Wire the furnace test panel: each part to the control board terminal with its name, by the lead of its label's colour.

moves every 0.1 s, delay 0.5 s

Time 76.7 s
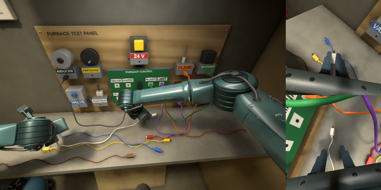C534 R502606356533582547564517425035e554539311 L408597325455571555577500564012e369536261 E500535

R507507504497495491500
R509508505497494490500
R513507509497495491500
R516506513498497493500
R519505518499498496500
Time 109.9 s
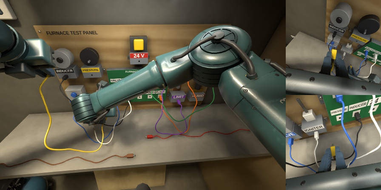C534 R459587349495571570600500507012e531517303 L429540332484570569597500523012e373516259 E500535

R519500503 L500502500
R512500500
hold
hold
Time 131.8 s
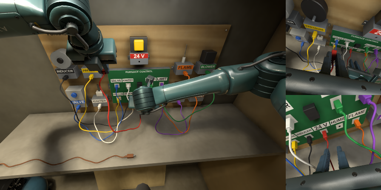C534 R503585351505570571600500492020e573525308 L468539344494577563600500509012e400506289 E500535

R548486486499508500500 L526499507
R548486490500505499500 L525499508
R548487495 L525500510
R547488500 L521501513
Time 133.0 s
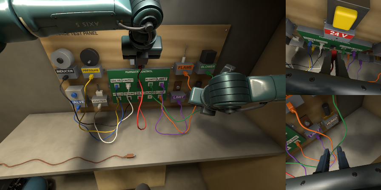C534 R557569337526571565593500463020e615520280 L496539357494577564600500509012e428503300 E500535

hold
hold
hold
R499501500
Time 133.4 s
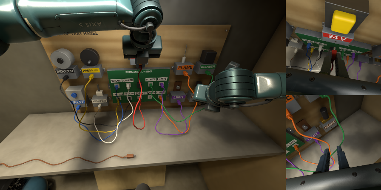C534 R559568338526571565593500463020e616521279 L496540358494577564600500509012e428504300 E500535

hold
R500500500
hold
hold
L499500504
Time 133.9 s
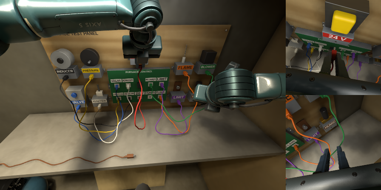C534 R558569338526571565593500463020e616521279 L496540358494577564600500509012e428504300 E500535

L499499510
L499500511
L499501509
L499501509
L499501510
L499501512
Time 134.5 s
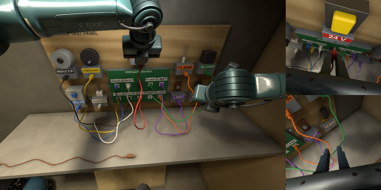C534 R558569338526571565593500463020e616521279 L496539359494577564600500509012e429504300 E500535

L498501515
R500501501 L498501514
hold
hold
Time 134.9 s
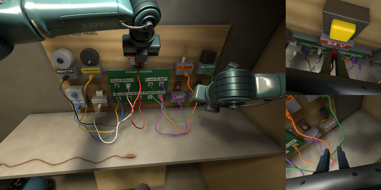C534 R558568338526571565593500463020e616521279 L496539363494577564600500509012e430505301 E500535

L499501508
L500501504
L500501501502500499500
L500501498
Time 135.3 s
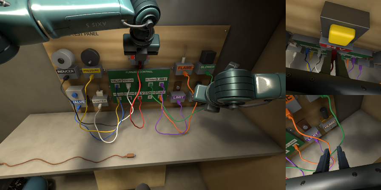C534 R558568338526571565593500463020e616521280 L496539365494578562600501509012e431506302 E500535

hold
hold
hold
hold
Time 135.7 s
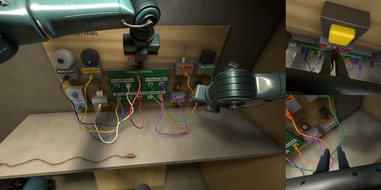C534 R558568338526571565593500463020e616521279 L496539365494577563600500509012e430505301 E500535

L500501498499500500510
L500501498499500500508
hold
hold
R499500497500501500500 L501498494
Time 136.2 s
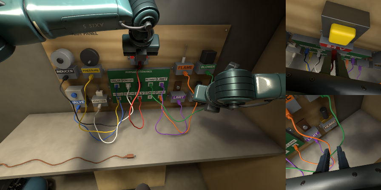C534 R558569338526571565593500463020e616521279 L495539364495576564600500509012e429505301 E500535

R498501492500502500500 L502496484
R496502486500503500500 L503493472
R493503481500505500500 L504491462
R488504479499508501500 L499491455500498500500
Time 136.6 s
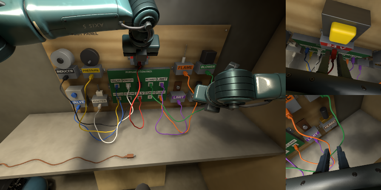C534 R558569338526571565593500463020e616521279 L495540364495577564600500509020e429505301 E500535

R484506478499510501500 L490495453500494500500
R482507479499511501500e471489524 L478503459500490501500
R480508481499511501500e466484523 L464512470501488501500
R479508484499512501500e462482522 L456518480501486501500
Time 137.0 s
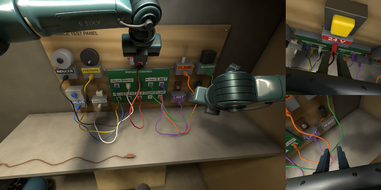C534 R557569333529571564591500459020e614520281 L496538355495577564600500509020e427502299 E500535

R479508485499513501500e459482519 L452521485500485501500
R478508487499513501500e458483516 L452522488500484501500e473503491
R478509487498513501500e458486514 L451523490500483501500e475497485
R477509488498513502500e459487511 L451522492500483501500e476499486
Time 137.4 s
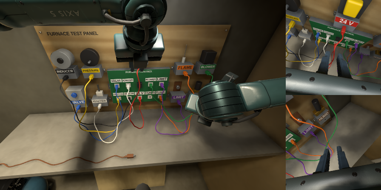C534 R550571324537572559584500446020e601515291 L490537336487576564598501519020e420498294 E500535

R477509490499513502500e459488508 L452522492501482501500e477505489
R477509491499513501500e459490505 L453523493501482501500e480501487
R476510491499513501500e460492503 L453522494501483501500e480503486
R476510492499513501500e463497503 L453521494501483501500e478510489
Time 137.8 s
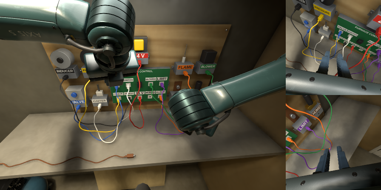C534 R541575317547572550572501431020e583508299 L469546330472575560591501541020e409499290 E500535

R476510493499513501500 L453522494500482501500e477515491
R477510495499513501500 L453523495500482501500e477517491
R477510495499513501500e472509504 L454523495501483501500e477518489
R476511496499513501500e470504500 L453523494501483501500e477518488
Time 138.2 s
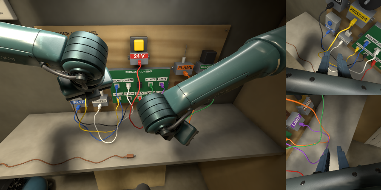C534 R530579313555574539557501418020e564503301 L448556327456574552577502563020e399500284 E500535

R476512497499513501500e470504498 L453523494501484501500
R476512498499512501500 L454523495501485501500
R477513499499511501500 L454523496501486501500
R478514500500511501500 L454523496501487501500
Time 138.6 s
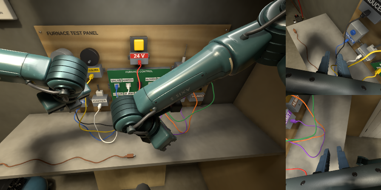C534 R520583310561575527539502408020e551506303 L427566325443573539558502582020e389507279 E500535

R479516502500511501500 L455524496500488501500
R481518503499511501500 L459527498500491501500e484525484
R484520504499511501500e487526505 L465532501500495501500e487528487
R488521505500509501500 L475535503e491526492
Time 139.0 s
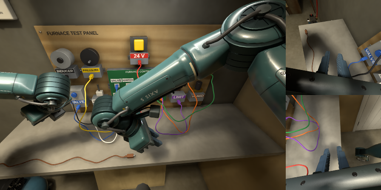C534 R509588309564576514521501402020e539510303 L407576322435572525536501593020e379517272 E500535

R493520504500507501500 L487535504e497521501
R496516502500505500500 L496531503501500500500e500515505
R498513501 L499525501
R500509501500501501500 L500516500
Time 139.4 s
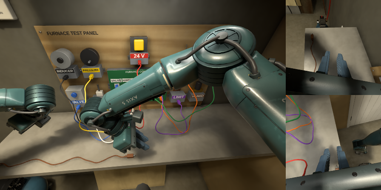C534 R500596310564577503504500400020e531520304 L388588321431571514521501598020e372528265 E500535

L501506500
hold
hold
hold
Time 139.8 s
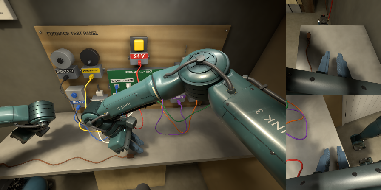C534 R497603311564577496494500400020e528527305 L382602323430570514520500598020e372535267 E500535

B500500505
B499500519
B498500537
R499500499 B498500549
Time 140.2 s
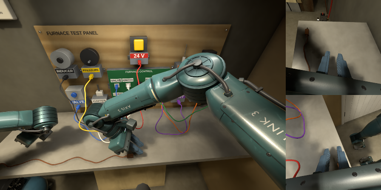C534 R497605311563577496493500400020e529527305 L382605323430571514520500598020e372535267 E500535

B497500552
B497500545
B498500530
hold
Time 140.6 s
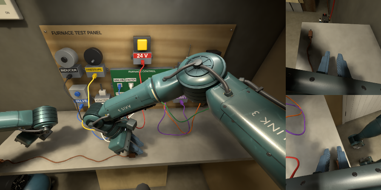C534 R497605311563578496493500400020e529527305 L382605323431571514520500598020e372535267 E500535

hold
hold
hold
hold
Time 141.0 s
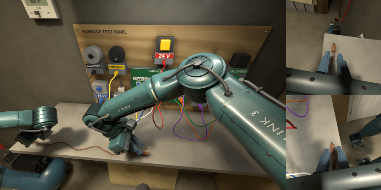C534 R497605311563577496493500400020e529527305 L382605323431571514520500598020e372535267 E500535

hold
hold
hold
hold
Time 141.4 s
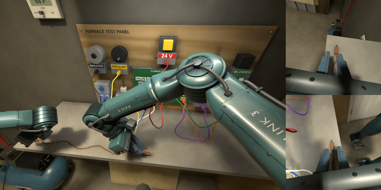C534 R497605311563577496493500400020e529527305 L382605323431571514520500598020e372535267 E500535

hold
hold
hold
R502503503500502500500 L495504506500497500500
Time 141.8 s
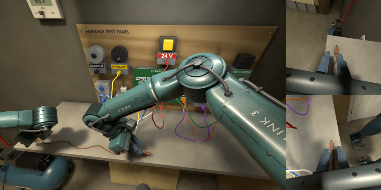C534 R497605311563577496493500400020e529527305 L382605323431571514520500598020e372535267 E500535

R506507505500504500500 L490508511500494500500
R510512504500505500500 L485512512500493500500
R512514502500504500500 L484515510500495500500e502511505
R509515500 L488516505500497500500e501512503
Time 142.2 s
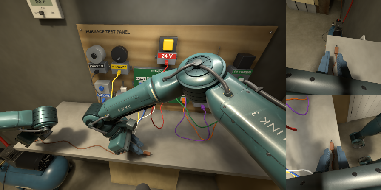C534 R497605311563577496493500400020e529527305 L382605323431571514520500598020e372535267 E500535

R505514500 L494515501
R502513500 L499513500
R500512500e500514502 L500512500
R499508500e500509501 L500507500
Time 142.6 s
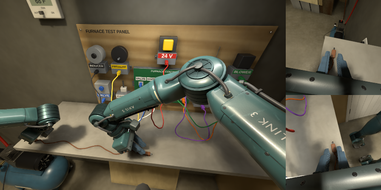C534 R501609313563577492487500401020e531530307 L377610327430571508511500599020e373537271 E500535

Re499502500
hold
R500501500500500500480 L500503500500501499480
hold
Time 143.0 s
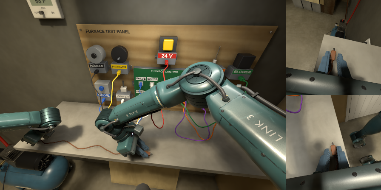C534 R502615313563577492487500401020e532535307 L375616328429571507510500599019e374540272 E500535

hold
R500501499
hold
hold
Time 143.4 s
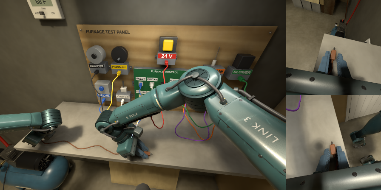C534 R502616313563577492487501401020e532535308 L375616328429570508510499599019e374540272 E500535

R500491499 L500492498
R500480500 L500479496
R500466501 L499463493
R500457501 L500455488
R501452501 L507458482
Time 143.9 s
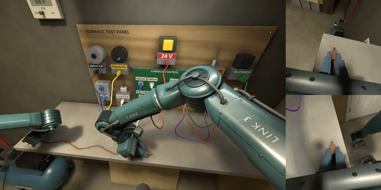C534 R502616313563577492487501401012e532535307 L375616328429570508511499599012e374540272 E500535

R501450501 L515466478
R501448501 L530478478
R501448501e503463487 L544489482
R501448501e498456481 L551495487e516491533
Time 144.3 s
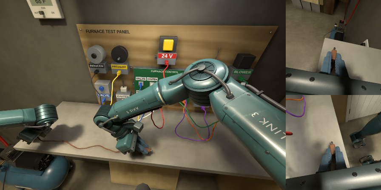C534 R502605313563578492487500401012e535526307 L375604326430571508511499599012e371536265 E500535

R503449501e499458479 L553497490e522489539
R512454501e507461478 L553498492500504500500e527483539
R523461500500500499500e515463477 L552498493500509500500e531476537
R536472498500499499500e526467480 L549498494500514499500e534473533
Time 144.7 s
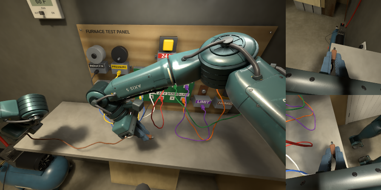C534 R502583313562578492487500401012e538512304 L385592317430571508511499599012e371534264 E500535

R546481498500498500500e539474485 L546498495499517499500e534477528
R550488499500496500500e545483489 L544499496499518499500e534482525
R550493499500494500500e546489489 L543499497499518499500e537481523
R548496499500492500500e545492488 L542499497500518499500e537484521
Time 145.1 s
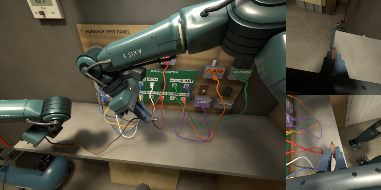C534 R506561313562578492487500401012e541494294 L408590312430570512516500599012e382526281 E500535

R546497499500490500500 L542499496500518500500e536491520
R543498499500488499500 L542499497500518500500e540485516
R542499499501488499500 L541499498500519499500e541485511
R541499499501488500500 L542498497500519499500e536490510
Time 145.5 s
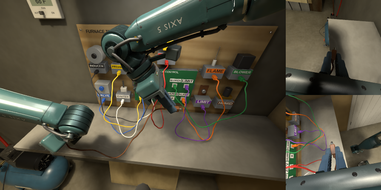C534 R526553312563578494491500400012e560486288 L428589310435571528540500592012e398517293 E500535

R540499500500487500500 L542499497499518499500e534497509
R539500500500487500500 L543499498499518500500
R538500500500487500500 L544499498500519500500
R537500500500486499500 L545499497500519500500
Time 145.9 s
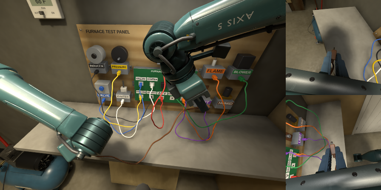C534 R546552312563577504507500400012e579484281 L446589309446571545564500577012e415511300 E500535

R537501500501486499500 L545499497500518499500
R537502501501486499500 L546499498500518499500
R537503502501485500500e544542471 L548499498500519500500
R536504502500485500500e543555472 L550499499500519500500
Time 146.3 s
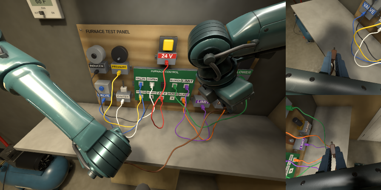C534 R564552312560578517526500404012e599489272 L465588307461571558583500556012e431510304 E500535

R537506502500484499500e538563469 L551499499500518500500
R537509503501483498500e530564464 L552499500500518499500
R535512504501483499500e522565462 L554499501500518499500e522507499
R531517506500482499500 L552500504499514500500e522511500
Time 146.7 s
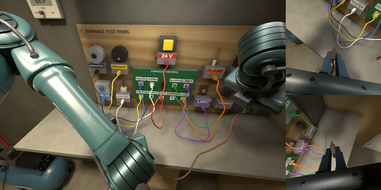C534 R581553312556578530547500412012e619503259 L485588306479572567595500531012e444510305 E500535

R527523507500482499500 L548501509499510500500
R518528510500482499500 L540501518500506499500
R509533512500482499500 L532502527
R498537516500482499500e498513482 L521503539
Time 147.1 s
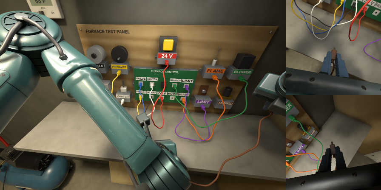C534 R596557314546578543568500427012e632531244 L508587306498572570600500503012e456512304 E500535

R489540519500482500500e500498490 L512504548
R484538524500482500500e502489502 L506503553500500500500
R484535529500483500500e503483515 L504502554
R486530532500485500500e502480526 L503502552
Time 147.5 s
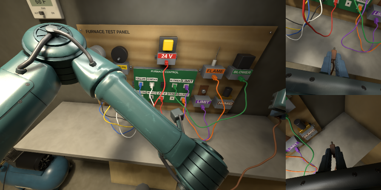C534 R606568318533578554586500448012e633550230 L528588312507572569600499490012e464516303 E500535

R488524534500488501500e500482531 L503502549
R493515533500492501500e499485533 L502501544501500500500
R498508531e498487530 L501501537
R500504525e497490525 L501500530
